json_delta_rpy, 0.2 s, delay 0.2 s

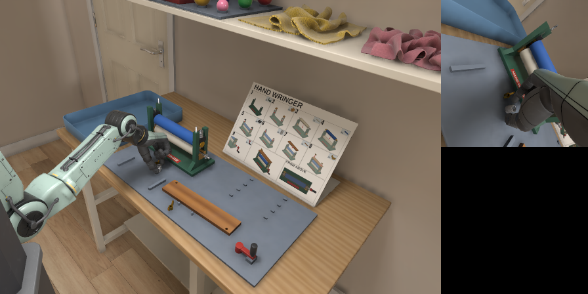R 422 -397 34, -16 -24 -96, 82 -57 0, 16, tips 19 32 149, 21 81 150, 8 53 89, -14 48 80. Base. Camera -455 -267 713, 77 -32 -56, -34 -94 6

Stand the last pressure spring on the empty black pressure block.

{"arm": {"grip": 0.04, "thumb": {"thumb_x": 0.1, "thumb_y": 1.7, "thumb_z": 0.0}, "index": {"index_x": 1.1, "index_y": -2.5, "index_z": 0.1}}}
